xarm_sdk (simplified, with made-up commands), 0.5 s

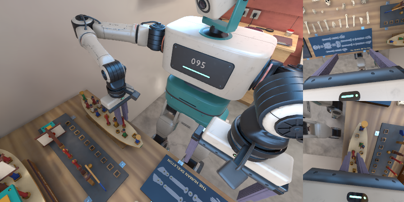R 332 -203 112, 1 0 -100, 100 -1 1, 23. L 370 190 266, 0 0 -100, 0 -100 0, 128. Base. Camera 560 134 644, -55 -42 -72, -63 78 3
right.set_servo_cartesian([331.7, -203.3, 111.6, 179.6, -0.2, 89.6])
right.set_gripper_position(150)
left.set_servo_cartesian([370.5, 189.5, 266.2, 180.0, 0.0, 0.1])
left.set_gripper_position(850)
base.move(0.0, 0.0, 0.0)

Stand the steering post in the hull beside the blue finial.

right.set_servo_cartesian([337.9, -203.2, 180.6, 179.9, 0.0, 89.6])
right.set_gripper_position(170)
left.set_servo_cartesian([370.5, 189.6, 266.3, 180.0, 0.0, 0.1])
base.move(0.0, -0.1, 0.0)
